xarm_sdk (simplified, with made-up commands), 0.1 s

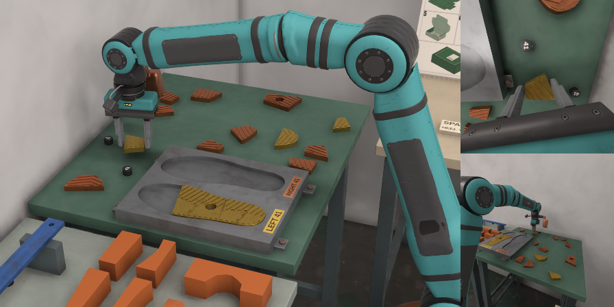R 812 65 41, 0 0 -100, 95 31 0, 53. Camera -86 1304 930, 40 -76 -52, -89 -46 -1
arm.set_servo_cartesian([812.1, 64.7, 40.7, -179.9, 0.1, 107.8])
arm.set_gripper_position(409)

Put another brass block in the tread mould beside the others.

arm.set_servo_cartesian([786.8, 88.0, 63.5, -179.8, 0.1, 131.8])
arm.set_gripper_position(332)
